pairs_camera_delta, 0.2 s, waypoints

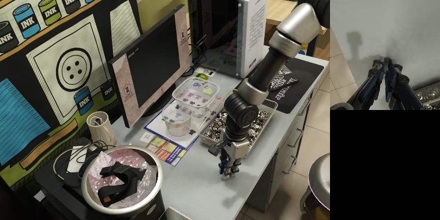R 204 194 1060, -1 77 64, -37 -60 71, 9. Camera 923, -12 -73 -67

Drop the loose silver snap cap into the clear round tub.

position x=+2 y=+5 z=+4 grip=+1
